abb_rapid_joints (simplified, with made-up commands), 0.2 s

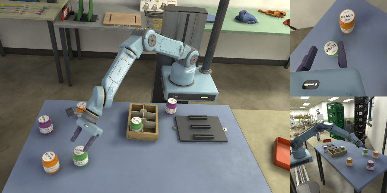R joints 51 57 19 67 120 -11 52, 666 -528 110, 62 -50 -61, -63 -78 0, 59. Torso joints 507. Camera 1249 -328 803, -78 7 -63, 3 100 7
MoveAbsJ [50.8,56.7,19.0,66.9,119.9,-11.1,52.1], v10, fine, tool0;
g_MoveTo 59.3;
Set_torso [507.2];

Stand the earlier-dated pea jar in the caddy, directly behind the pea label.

MoveAbsJ [50.8,57.3,19.4,66.1,120.0,-11.2,51.8], v20, fine, tool0;
